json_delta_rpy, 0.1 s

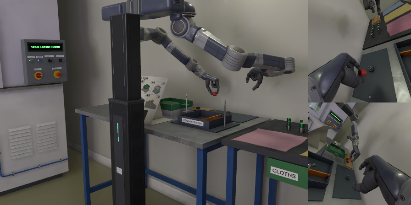R 449 -385 1095, 14 54 -83, 25 79 56, 31, tips 15 15 125, 15 78 125, 6 44 74, -10 40 66, -21 39 59. L 537 -86 1014, 7 -21 -98, -46 86 -21, 9, tips 15 -30 124, 15 -64 126, 7 -45 63, -10 -42 56, -22 -42 51. Base. Camera -994 -1153 1270, 67 72 -17, 73 -68 -1

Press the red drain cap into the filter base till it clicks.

{"right": {"position": {"x": 0.5, "y": 7.7, "z": 3.9}, "rotation": {"roll": 2.1, "pitch": -0.6, "yaw": 0.2}, "grip": 0.19, "thumb": {"thumb_x": 0.5, "thumb_y": 11.7, "thumb_z": -2.0}, "index": {"index_x": 1.0, "index_y": -11.2, "index_z": -2.5}, "middle": {"middle_x": -0.5, "middle_y": 0.5, "middle_z": -1.9}, "ring": {"ring_x": 0.0, "ring_y": -0.2, "ring_z": -1.7}, "little": {"little_x": -0.1, "little_y": -0.1, "little_z": -1.0}}, "left": {"position": {"x": -2.5, "y": -1.6, "z": 7.2}, "rotation": {"roll": -2.2, "pitch": 2.3, "yaw": 1.6}, "grip": 0.00}}
